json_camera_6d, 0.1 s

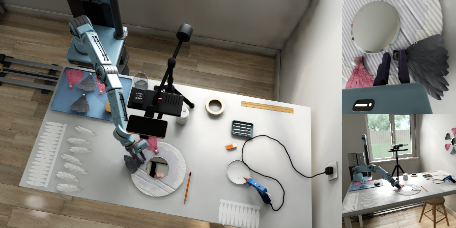R -163 250 1620, 43 82 38, -80 54 -26, 18. Base. Camera 1617, 4 -40 -92
{"arm": {"position": [-0.163, 0.250, 1.620], "rotation": [0.417, 0.199, -0.887, -0.802, 0.540, -0.256], "gripper": 0.018}, "base": [0.000, 0.000, 0.000]}

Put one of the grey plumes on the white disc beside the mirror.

{"arm": {"position": [-0.166, 0.251, 1.617], "rotation": [0.417, 0.199, -0.887, -0.802, 0.540, -0.256], "gripper": 0.021}, "base": [0.000, 0.000, 0.000]}
